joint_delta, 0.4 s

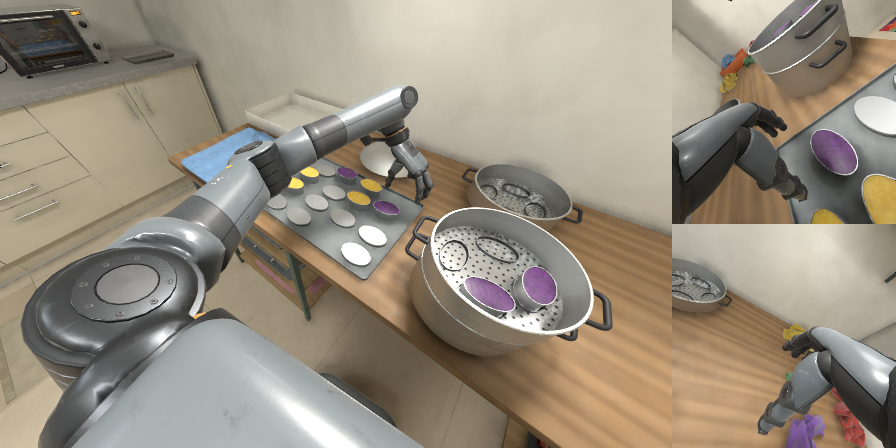R joints 80 138 -63 116 -76 71 -152, 400 -442 309, 1 0 -100, 90 -43 1, 96, tips 17 -13 122, 29 106 123, 6 107 125, -18 107 121. L joints 68 40 -47 64 106 -85 -66, 651 113 75, 0 -2 -100, 17 99 -2, 86, tips 17 5 124, 28 -97 125, 6 -98 125, -13 -40 67. Torso joints 570. Base. Camera 118 38 501, 57 32 -76, 49 -87 0

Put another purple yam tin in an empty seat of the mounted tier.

L453561504621469586646479t500489500i499511500m500511500r500500500 B500500500
